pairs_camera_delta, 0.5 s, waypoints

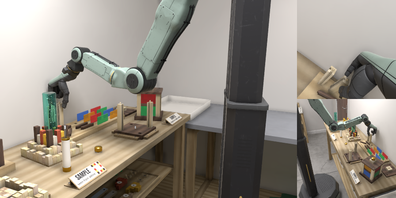R -416 23 1475, -1 98 21, -90 -10 43, 19, tips 20 29 148, 20 83 150, 8 53 89, -13 48 79. Base. Camera 467, 1 -98 -21

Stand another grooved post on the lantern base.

position x=+1 y=+7 z=+1 rotation rx=+0.0 ry=+0.1 rz=+0.2 grip=-2 thumb thumb_x=+0 thumb_y=+2 thumb_z=+0 index index_x=+0 index_y=-4 index_z=+0 middle middle_x=+0 middle_y=+0 middle_z=+0 ring ring_x=+0 ring_y=+0 ring_z=+0 | base forward=+0 left=+0 turn_left=+0.0
